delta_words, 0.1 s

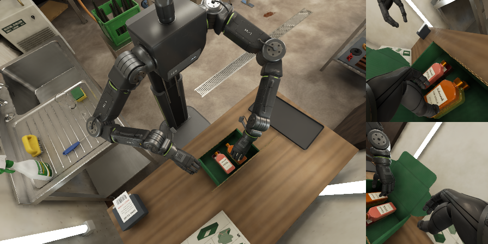R -24 731 148, 38 92 -14, 75 -39 -53, 23, tips 13 22 105, 18 57 106, 4 57 105, -11 58 102, -23 59 92. L 189 862 232, 8 99 -10, 73 1 69, 45, tips 12 -10 105, 18 -67 105, 3 -68 106, -11 -69 102, -23 -64 92. Base. Camera 945, -9 90 43, 99 10 0

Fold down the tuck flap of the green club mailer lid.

R right 58 up 49 away 3 tipaway 3 cw 2 tipright 7 open 1t500500500i500500500m500500500r500500500l500500500 L right 24 up 40 away 35 ccw 19 tipleft 4 close 14t500493500i500505500m500507500r500508500l500503500 B500500500
